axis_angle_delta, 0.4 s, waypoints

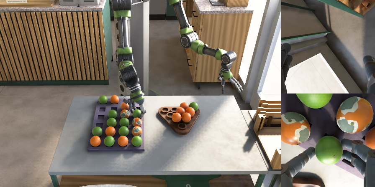R 568 -481 802, 0 0 -100, -100 -1 0, 45, tips 0 -31 145, 12 31 147, -12 31 147. L 687 221 704, 57 0 -82, -82 0 -57, 126, tips 0 75 145, 12 -74 147, -12 -74 147. Camera 1500 -1181 1781, -64 50 -59, 62 79 -1

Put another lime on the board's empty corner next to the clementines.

right position: 3.9 2.2 3.9; rotation: -0.18 -0.10 0.98 12.9; gripper: 3.0; thumb: 0.0 0.7 -0.2; index: 0.0 -0.6 -0.1; middle: 0.0 -0.6 -0.1
left position: 0.0 0.0 0.0
